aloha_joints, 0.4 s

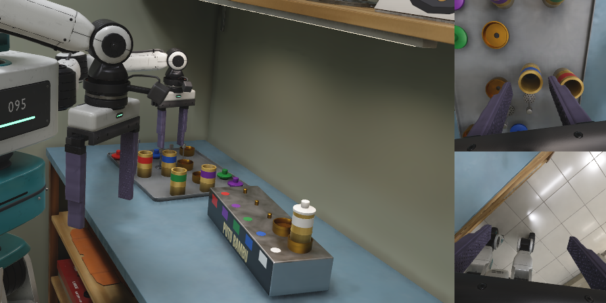R joints 149 19 -135 98 -36 74 -133, 424 -121 260, 0 0 -100, 0 -100 0, 128. L joints 92 123 -85 87 88 -97 -66, 124 707 110, 0 0 -100, -48 -88 0, 61. Torso joints 375. Base. Camera 911 -870 637, -34 89 -29, 92 38 9
[1.611, 2.151, -1.486, 1.513, 1.538, -1.685, -1.146, 0.48, 2.597, 0.329, -2.358, 1.704, -0.624, 1.289, -2.317, 1.00, 0.375, 0.000, 0.000, 0.000]

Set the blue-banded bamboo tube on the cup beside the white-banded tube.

[1.619, 2.156, -1.547, 1.518, 1.537, -1.631, -1.145, 0.48, 2.598, 0.329, -2.358, 1.704, -0.624, 1.289, -2.317, 1.00, 0.375, 0.000, 0.000, 0.000]
